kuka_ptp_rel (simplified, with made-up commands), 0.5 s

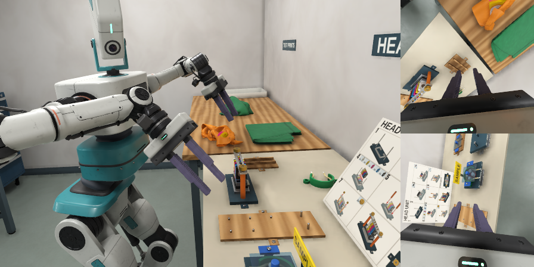R joints 132 80 -121 143 -121 79 152, 450 -326 185, 69 -15 -71, -72 -11 -68, 37. L joints 115 61 -94 130 -99 89 -136, 452 250 199, 49 7 -87, 33 90 27, 37. Torso joints 296. Base. Camera 544 -896 489, -19 93 -30, 98 18 -6

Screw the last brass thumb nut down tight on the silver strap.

R: PTP_REL {A1 0.03, A2 -0.03, A3 0.02, A4 0.05, A5 0.02, A6 0.05, A7 0.05}
L: PTP_REL {A1 0.03, A2 0.86, A3 0.08, A4 0.45, A5 -0.34, A6 -0.19, A7 -0.43}
